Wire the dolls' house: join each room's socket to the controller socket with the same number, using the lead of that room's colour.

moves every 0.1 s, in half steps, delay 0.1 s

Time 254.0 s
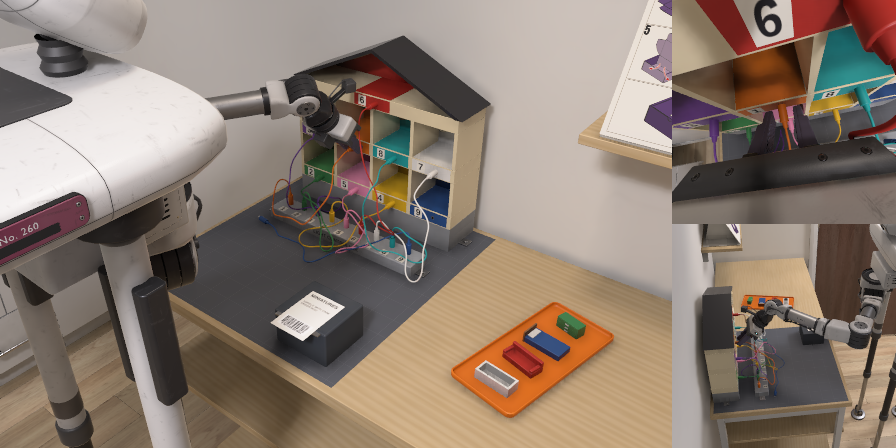C532 R506669597544574552576501435026e394633538

R466452463500492500500
R452448446499478501500
R444460432496468501500e468446470
R438476426494464503500
R432498432494462503500
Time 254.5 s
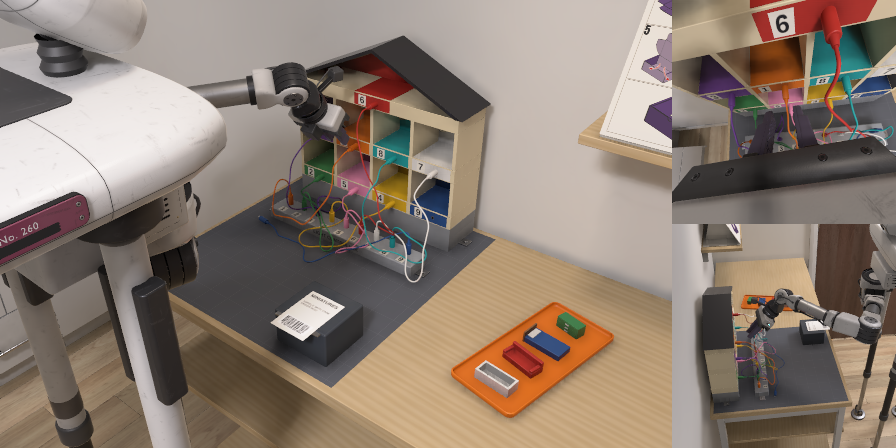C532 R497659587536574556584500445026e387624533

R425518442494462503500
R421538457494462503500
R421554474493460501500
R425566490493460501500
R429574500493462501500
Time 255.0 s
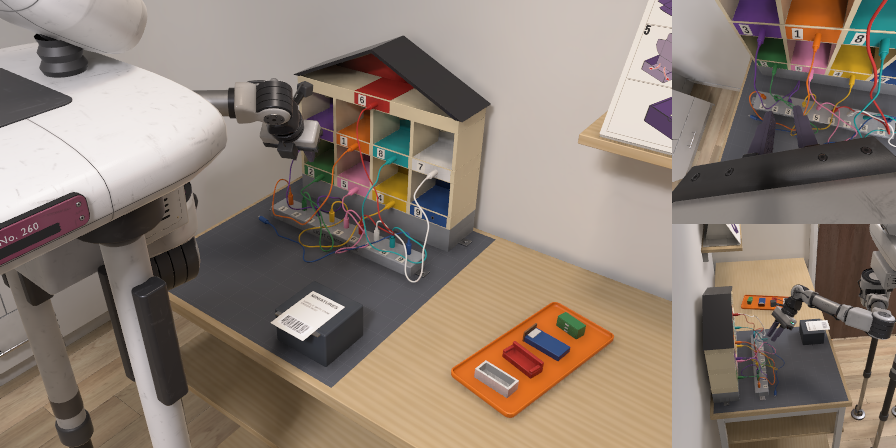C532 R475667574513578561598500480026e377621526

R435578508494462500500
R441580514494462500500
R443582520496462501500
R448582524494464500500
R452580525494464500500
